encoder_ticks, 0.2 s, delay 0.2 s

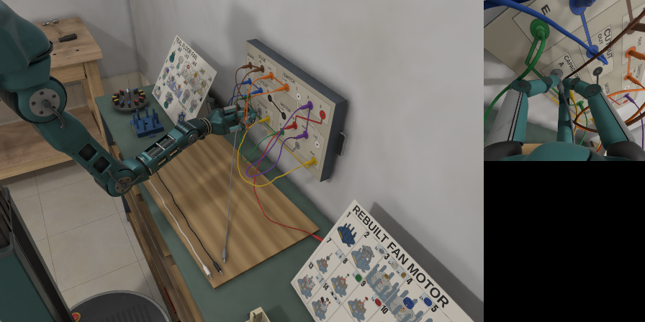R joints -18 16 86 7 -22 54, 691 124 1064, 96 -24 17, -29 -83 48, 5, tips 0 -19 152, 5 3 153, -7 4 154. Torso joints 724. Base. Camera 121 -834 1766, 38 67 -63, 88 -48 2
1842,2227,3028,2123,1794,2666,5,0,-19,152,5,3,153,-7,4,154,724,0,0,2048

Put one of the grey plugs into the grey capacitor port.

1844,2241,3007,2131,1800,2657,3,0,-13,149,-8,-4,146,7,-4,146,724,0,0,2048
